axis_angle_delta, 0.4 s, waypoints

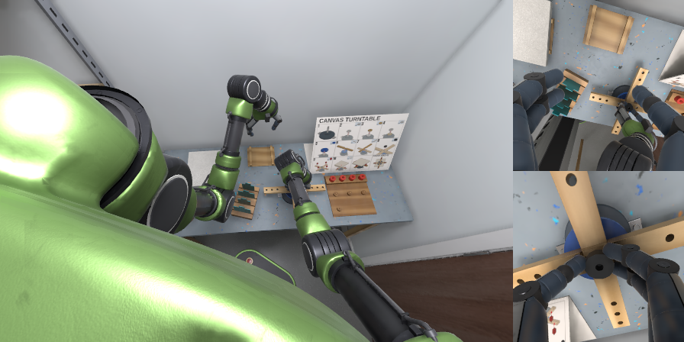R 497 83 89, 0 2 -100, -38 92 2, 20, tips 0 -21 144, 12 13 146, -12 20 147. L 536 292 335, 5 9 -99, 71 -71 -2, 74, tips 0 46 145, 12 -45 147, -12 -45 147. Base. Camera 86 36 979, 39 24 -89, 53 -85 0

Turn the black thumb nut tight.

right position: 0.2 0.0 0.2; rotation: 0.04 0.00 -1.00 60.6; gripper: 0.4; thumb: 0.0 2.0 -0.7; index: 0.0 -1.7 -0.7; middle: 0.0 -2.1 -0.8
left position: 0.0 0.0 0.0; rotation: 0.82 0.57 -0.01 0.1; gripper: 7.4; thumb: 0.0 0.0 0.0; index: 0.0 0.0 0.0; middle: 0.0 0.0 0.0
base: 0.0 0.0 0.0
